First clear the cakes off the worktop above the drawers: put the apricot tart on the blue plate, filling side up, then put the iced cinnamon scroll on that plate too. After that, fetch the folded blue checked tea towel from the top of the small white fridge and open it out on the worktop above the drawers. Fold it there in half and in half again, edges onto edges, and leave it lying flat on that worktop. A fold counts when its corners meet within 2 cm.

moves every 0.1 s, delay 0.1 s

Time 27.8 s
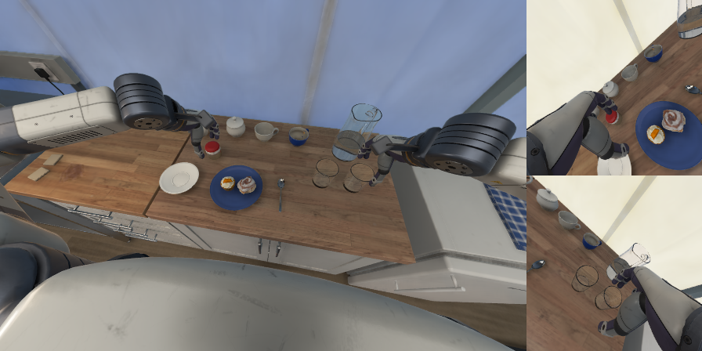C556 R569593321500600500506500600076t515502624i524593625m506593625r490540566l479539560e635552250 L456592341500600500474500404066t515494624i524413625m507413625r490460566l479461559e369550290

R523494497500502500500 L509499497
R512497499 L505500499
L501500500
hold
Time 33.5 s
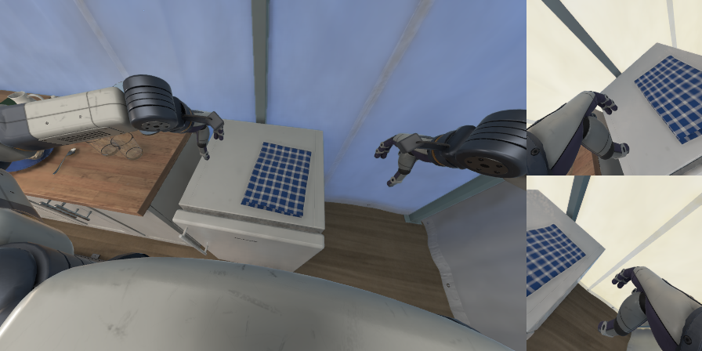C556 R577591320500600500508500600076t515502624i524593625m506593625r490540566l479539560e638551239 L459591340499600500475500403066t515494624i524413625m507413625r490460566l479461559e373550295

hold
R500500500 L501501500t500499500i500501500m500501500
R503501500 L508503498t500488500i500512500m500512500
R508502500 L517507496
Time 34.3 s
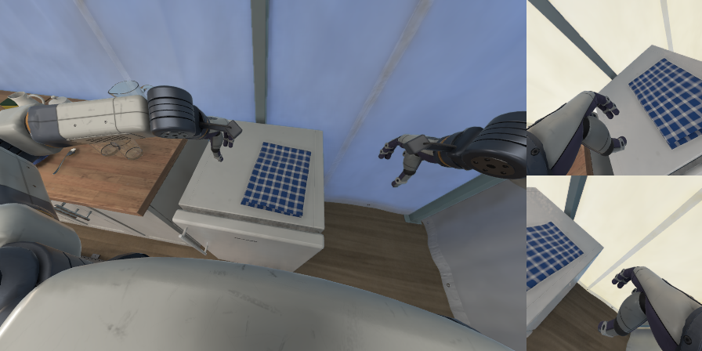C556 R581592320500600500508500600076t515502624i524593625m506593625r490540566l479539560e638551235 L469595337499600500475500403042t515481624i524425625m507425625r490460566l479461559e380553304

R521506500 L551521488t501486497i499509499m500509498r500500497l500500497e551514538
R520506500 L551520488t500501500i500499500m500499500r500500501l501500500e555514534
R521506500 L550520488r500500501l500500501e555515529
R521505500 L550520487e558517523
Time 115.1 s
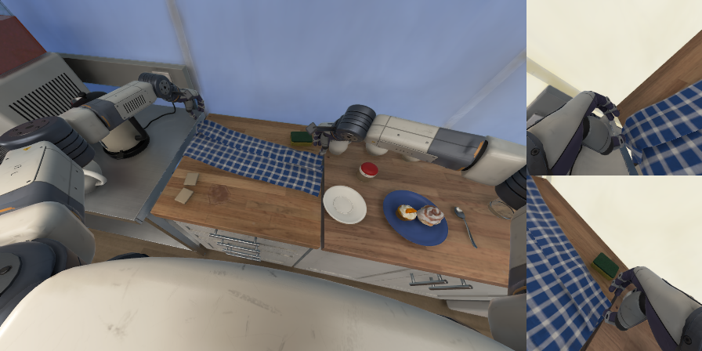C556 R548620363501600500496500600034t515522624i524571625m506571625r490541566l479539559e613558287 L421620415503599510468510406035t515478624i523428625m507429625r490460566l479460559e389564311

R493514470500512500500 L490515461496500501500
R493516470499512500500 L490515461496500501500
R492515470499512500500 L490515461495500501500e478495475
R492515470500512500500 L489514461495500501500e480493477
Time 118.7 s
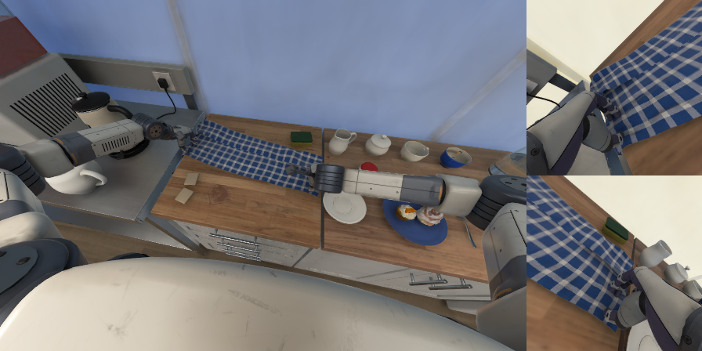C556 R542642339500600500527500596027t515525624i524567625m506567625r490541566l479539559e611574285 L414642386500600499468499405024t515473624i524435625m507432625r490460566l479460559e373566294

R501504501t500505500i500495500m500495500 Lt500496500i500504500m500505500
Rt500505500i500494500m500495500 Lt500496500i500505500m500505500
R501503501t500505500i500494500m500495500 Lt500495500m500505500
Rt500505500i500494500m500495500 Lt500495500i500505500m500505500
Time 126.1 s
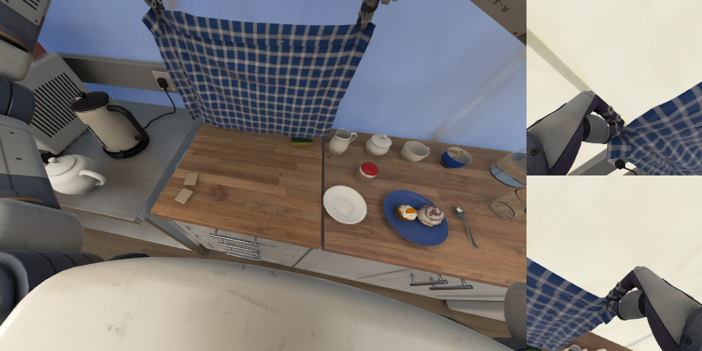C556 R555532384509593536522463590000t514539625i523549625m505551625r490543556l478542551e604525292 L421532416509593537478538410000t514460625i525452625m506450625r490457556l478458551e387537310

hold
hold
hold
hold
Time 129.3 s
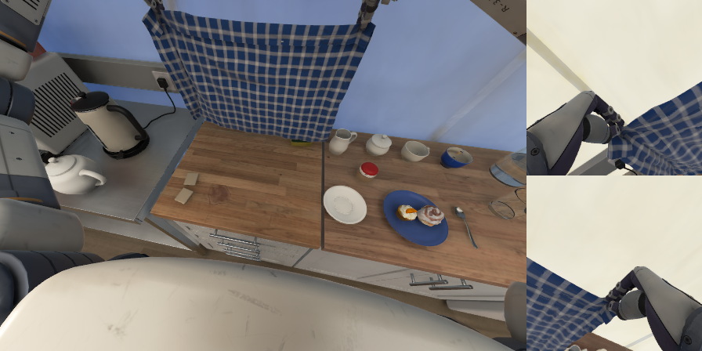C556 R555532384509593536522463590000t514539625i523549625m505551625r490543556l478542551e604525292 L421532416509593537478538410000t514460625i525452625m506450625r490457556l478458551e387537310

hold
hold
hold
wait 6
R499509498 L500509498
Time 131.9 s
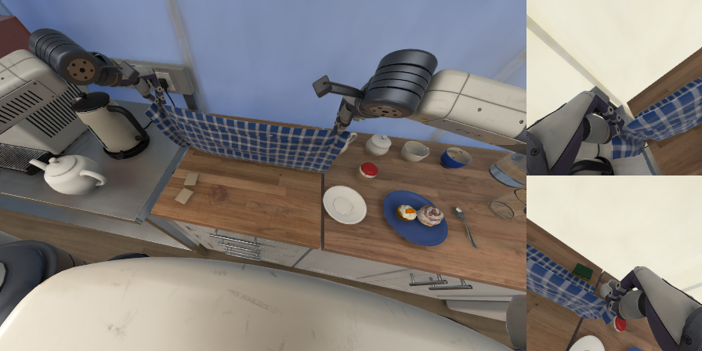C556 R547580342502600509522490597000t514539625i523549625m505551625r490543556l478542551e618543282 L414581373504598518478518404000t514460625i525452625m506450625r490457556l478458551e362549274

R494535465491500502500 L494536464493500502500
R495535466491500502500 L493535465493500502500
R494535467490500502500 L494535465492500502500
R494535468490500502500 L494534466492500501500
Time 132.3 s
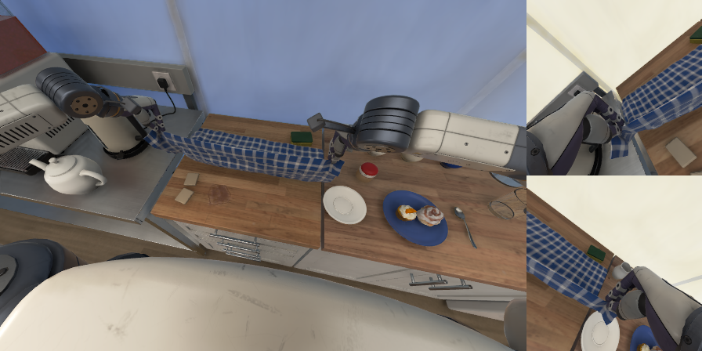C556 R545593330500600499522501598000t514539625i523549625m505551625r490543556l478542551e620549280 L412593360502599510478510403000t514460625i525452625m506449625r490457556l478458551e359548263

R494535469490500502500 L494535467492500501500e496498480
R495535468490500502500 L494535467492500502500e497499482
R495535468490500502500 L494534466493501502500e498498483
R495535468491499502500 L494534466493500502500
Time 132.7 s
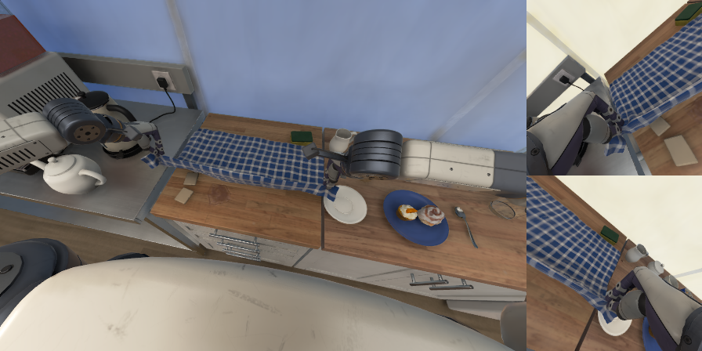C556 R543608315497599484522516596000t514539625i523549625m505551625r490543556l478542551e620555279 L409608345499600498478498402000t514460625i525452625m506449625r490457556l478458551e358546255

R495535468491500502500 L494534466493500501500
R495534468491500502500 L495535466492500502500
R494534468490500502500 L494534467492500502500
R494531470491500502500t505534483 L495530469493500502500t505465483
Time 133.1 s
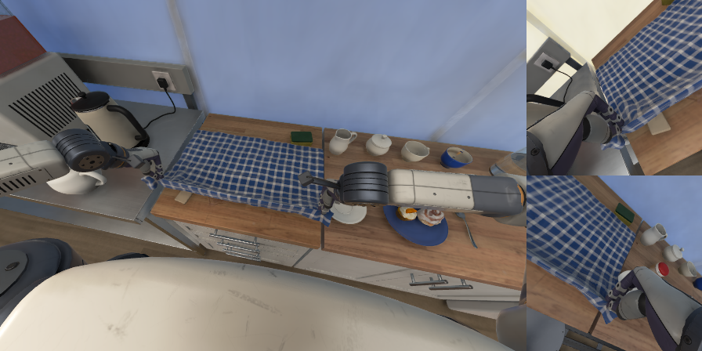C556 R541622302494596472521529593000t514539625i523549625m505551625r490543556l478542551e621563277 L407622331497599488478488403000t514460625i525452625m506449626r490457556l478458551e357544249

R495527472492500502500 L494526471494500501500
R496521475493500502500 L495521474495500501500
R497518478494500502500 L496518477495500501500
R497516481495500501500 L497516480496500501500
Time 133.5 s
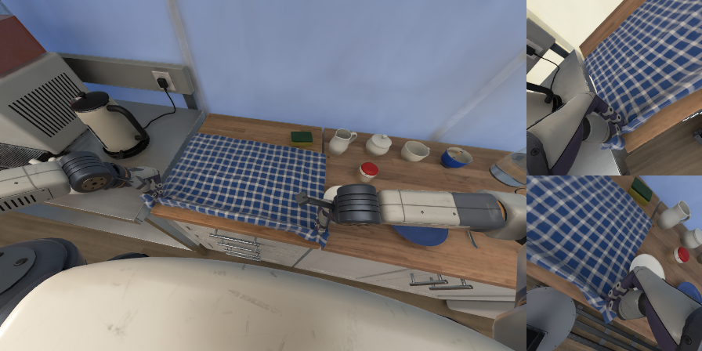C556 R539632291492592462520539590000t514539625i523549625m505551625r490543556l478542551e620570275 L405632320495598481479480404000t514459625i525452625m506449626r490457556l478458551e357542247

R497516484e499507499 L497515483
R498516490 L498516489
R499515496502500500500 L499516495501500499500
R500510500 L500511499
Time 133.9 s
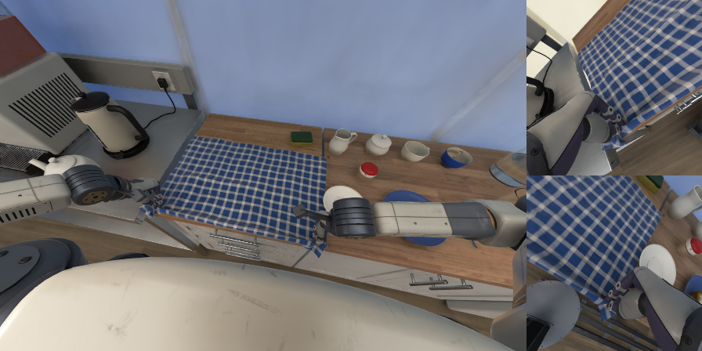C556 R538638285491591459520542589000t514539625i523549625m505551625r490543556l478542551e620573274 L404638314495597478479478405000t514459625i525452625m506449626r490457556l478458551e357541246

R500504500 L500504501501500500500
hold
hold
R500500500
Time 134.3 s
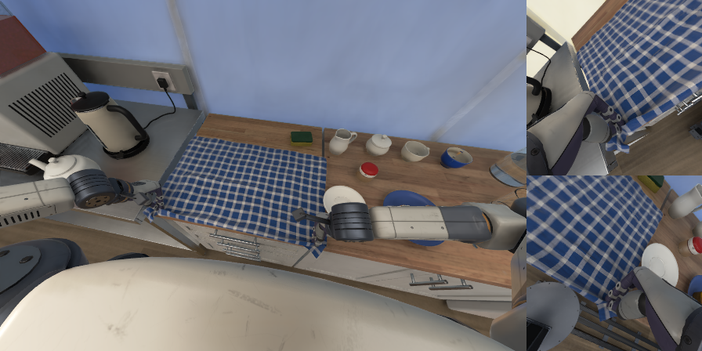C556 R538640285491591460520541589000t514539625i523549625m505551625r490543556l478542551e620575273 L404640314495598479478479405000t514459625i525452625m506449626r490457556l478458551e357542247

L500500500
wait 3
Rt504524489i498491496m500492494r499499502l500499501 Lt504476489i496507497m499509494r500501502l500501501
Rt502502497i501508500m501508499r500497504l501498503 Lt502499497i499492500m500493498r500501503l501503503
Rt501484500i501519501m501515500r500498508l501498507 Lt501518500i500481501m500485500r500501506l501502507
Rt501479500i501522499m501520500r500499505l500499505 Lt501522500i500481499m501480500r500501505l501501505
Ri500518500m501517501r500500503 Lt500522501i499481500m501482501l500500503
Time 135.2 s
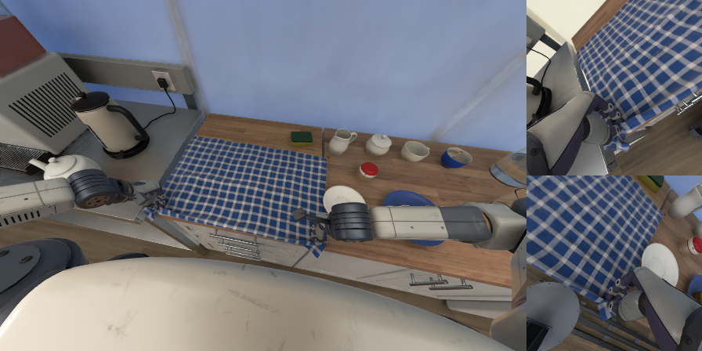C556 R538640285491591460520541589000t514541623i524553626m506555624r490541559l478540553e620575273 L404640314495598479478479405000t515458623i525447626m506445624r490458558l478460553e357542247

Rt500491500m500509500r500500502l500500502 Lt500509500i499490500m500491500r500500502l500500502
Rt500498500i499502500l501499502 Lt500502500i499496500r500500502
Rr500500502l501500502 Lt500499500m500501500l500500502
Rr500500502 Lr500500502
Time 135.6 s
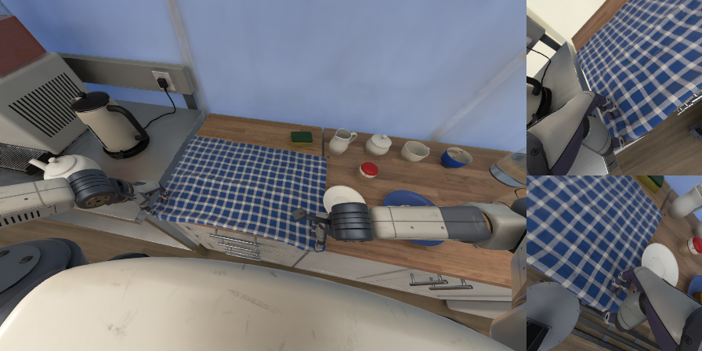C556 R538640285491591460520541589038t515520624i524573625m506573625r490541564l478539558e620575273 L404640314495598479478479405039t515480624i524427626m506426625r490459563l478461558e357542247

Rl500500501
hold
Lr500501501
hold
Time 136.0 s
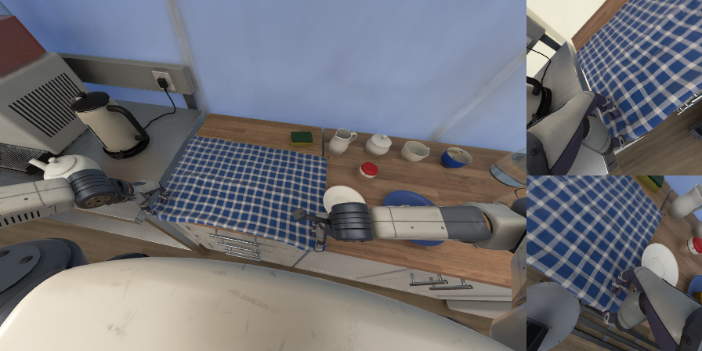C556 R538640285491591460520540589038t515520624i523573625m506573625r490540566l479539560e620575273 L404640314495598479478479405037t515479624i524427625m507427625r490459565l478461559e357542247

hold
R500498499 L500498499
R500496499 L500496499
R500494499 L500494498e499500491
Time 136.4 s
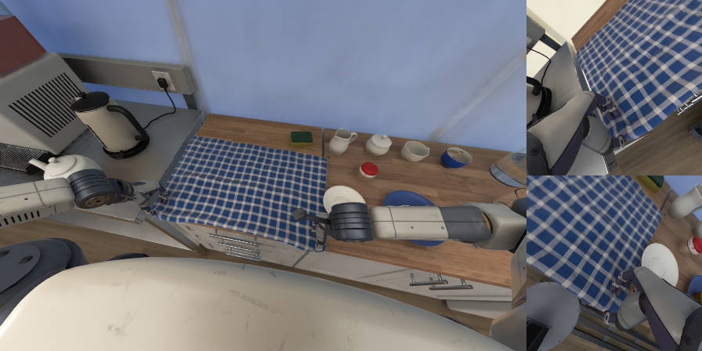C556 R538640285491591460520541589038t515520624i523573625m506573625r490540566l479539560e620575273 L404640314495598479478479405037t515479624i524427625m507427625r490460566l478461559e357542246

R500492499 L500492499e499500490
R500485501 L500485501e500496491
R501478504 L501477505e500495491
R502470512502500499500 L501470512501500500500
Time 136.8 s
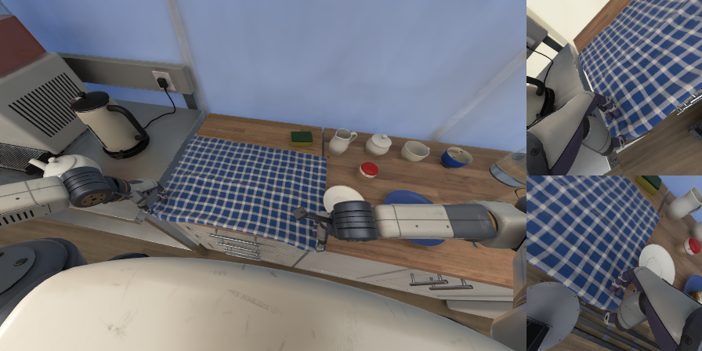C556 R538637285491591461520540589038t515520624i523573625m506573625r490540566l479539560e620573274 L404637313495598479478479405037t515479624i524427625m507427625r490460566l478461559e357541244

R503467520504500499500 L503468521502500499500
R503475533509499498500 L503476534505500499500
R505489544514499497500 L503489545507499498500
R506499552518499496500 L503500552508499498500
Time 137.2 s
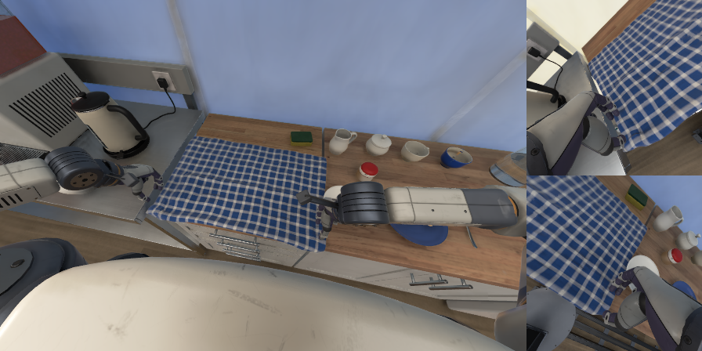C556 R539625293493594466520535592038t515520624i523573625m506573625r490540566l479539560e620566277 L404625321496598482478482404037t515479624i524427625m507427625r490460566l478461559e357541244

R506504552518499496500 L503505553509499498500
R506509546516499496500 L504509547509499498500
R506514539515500497500 L504513540508499499500
R505515529511500498500 L504515529506500499500
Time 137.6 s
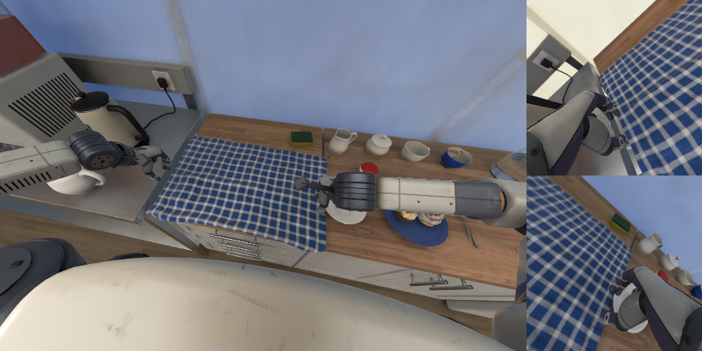C556 R541626313498599488520512597038t515520624i523573625m506573625r490540566l479539560e619566278 L406626341499600493479493402037t515479624i524427625m507427625r490460566l478461559e358547256

R504514519508500498500 L504514520504500499500
R502509510 L502509510
L501504503501500500500
hold
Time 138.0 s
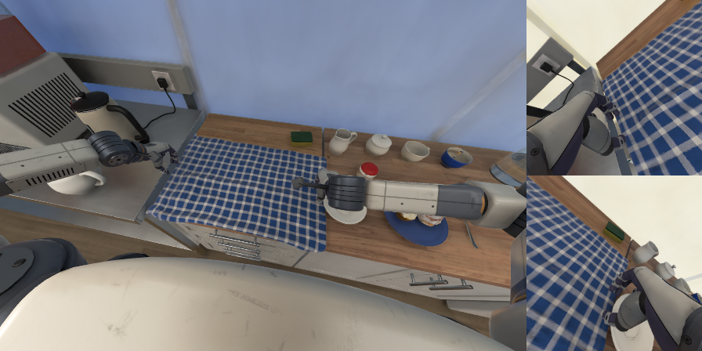C556 R543631322501600500520500598038t515520624i523573625m506573625r490540566l479539560e618569278 L407631351500600499480499402037t515479624i524427625m507427625r490460566l478461559e359550264

hold
L500500500
R500500504 L501500504
R499500512 L504500511
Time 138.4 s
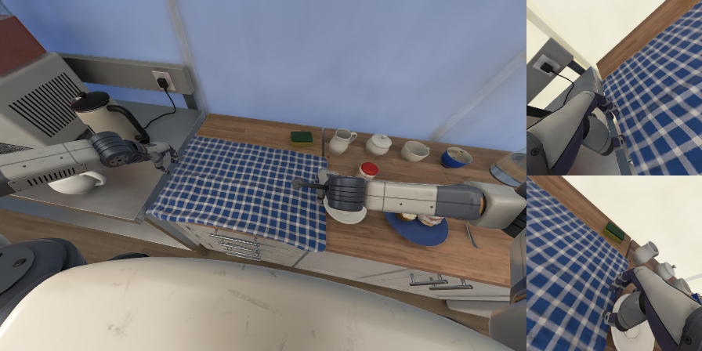C556 R543631322501600500520500598038t515520624i523573625m506573625r490540566l479539560e618569279 L407631351500600500479500402037t515479624i524427625m507427625r490460566l478461559e359550264

R498501523 L509500521
R498501534500499500500 L513501531
R498502543 L516502538
R497501548 L518502542
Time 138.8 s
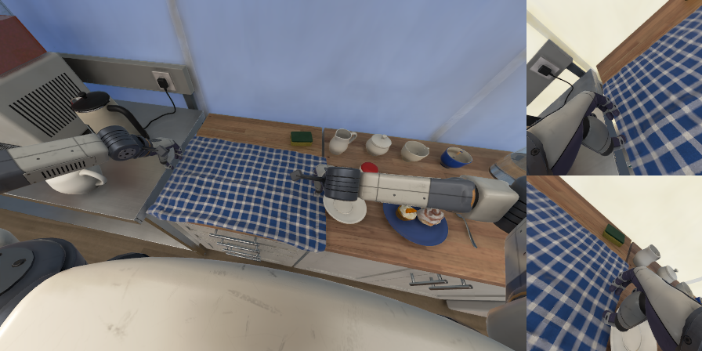C556 R542631330501600500520500598038t515520624i523573625m506573625r490540566l479539560e616569282 L410631358500600499479499402037t515479624i524427625m507427625r490460566l478461559e361553271

R496501550 L519501544e518511539
R497501549 L518501545e521509540
R498502548501499500500 L518502544
R498504547 L517505541
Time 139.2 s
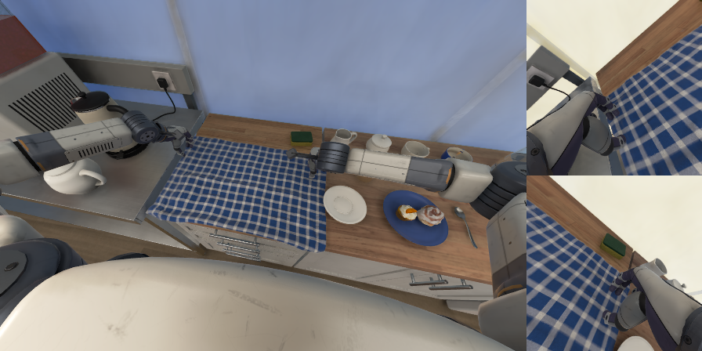C556 R541632349501600499520501598038t515520624i523573625m506573625r490540566l479539560e609568288 L417632375500600499479499402037t515479624i524427625m507427625r490460566l478461559e368558286

R498509542 L515509537
R500516533 L511516530
R501520523 L507520522
R502519514 L504519514
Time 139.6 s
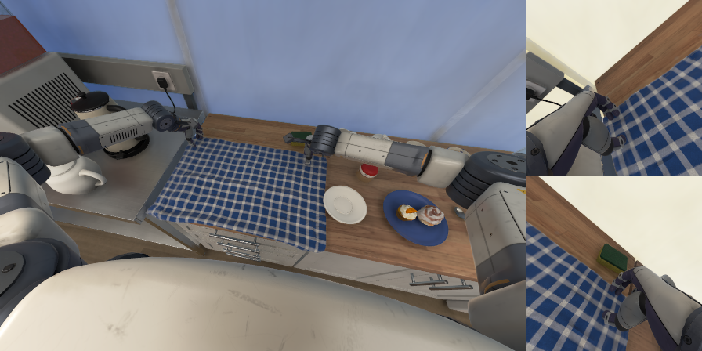C556 R540635366501600500519500598038t515520624i523573625m506573625r490540566l479539560e602569294 L423636390500600499479499402037t515479624i524427625m507427625r490460566l478461559e377563299

R502514508 L502514508
R501508503 L500507504
L500502501
hold
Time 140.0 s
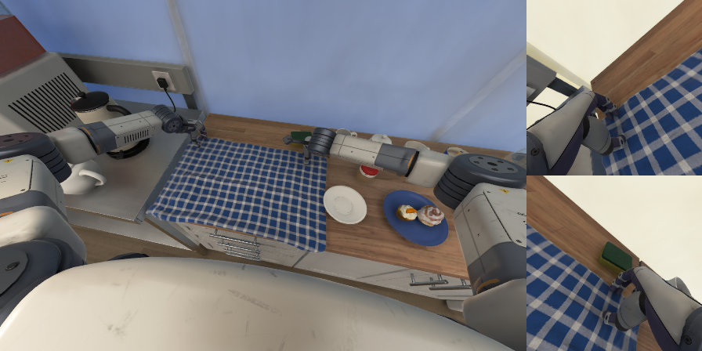C556 R541641370501600500519500598038t515520624i523573625m506573625r490540566l479539560e599571295 L424641394500600499479499402037t515479624i524427625m507427625r490460566l478461559e381566303

hold
hold
L500501500
R500501500
R500502500 L500502500
